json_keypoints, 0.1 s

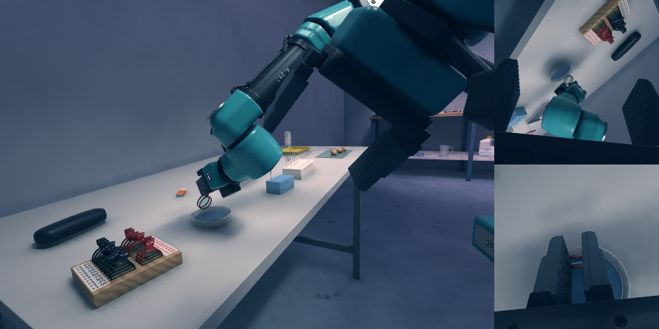R 772 -121 86, 76 -45 -47, -51 -86 0, 13. L 518 199 219, 63 -18 -75, 77 24 59, 93. Camera 530 457 253, 23 -95 -20, -97 -22 -7
{"right": {"points": [680.9, -67.2, 142.1, 780.4, -106.8, 85.5, 763.3, -135.6, 85.5]}, "left": {"points": [442.0, 220.7, 309.4, 561.7, 212.8, 252.7, 474.3, 185.8, 185.5]}}

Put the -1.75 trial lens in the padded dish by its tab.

{"right": {"points": [679.6, -66.6, 135.1, 778.9, -106.6, 78.5, 762.3, -134.5, 78.5]}, "left": {"points": [441.9, 221.0, 309.4, 561.6, 213.1, 252.6, 474.2, 186.1, 185.5]}}
